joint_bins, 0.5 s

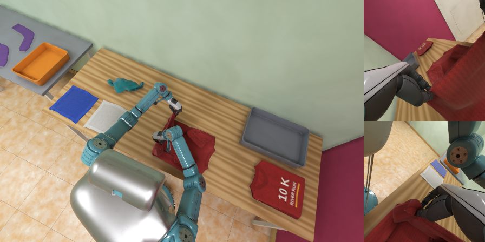R joints 51 -11 -62 79 57 -85 -35, 334 165 204, 4 -11 -99, -30 95 -12, 0, tips 16 42 124, 21 59 124, 2 52 126. L joints 48 22 -12 61 67 -89 -69, 558 239 202, 3 -11 -99, -29 95 -12, 0, tips 16 -31 124, 21 -47 125, 4 -44 124. Torso joints 421. Base. Camera 85 -130 1296, 37 24 -90, 68 -73 8

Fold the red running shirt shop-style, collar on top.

128 127 128 127 128 128 128 0 128 128 128 128 128 128 128 128 128 128 128 128 128 128 128 128 0 128 128 128 128 128 128 128 128 128 128 116 165 128
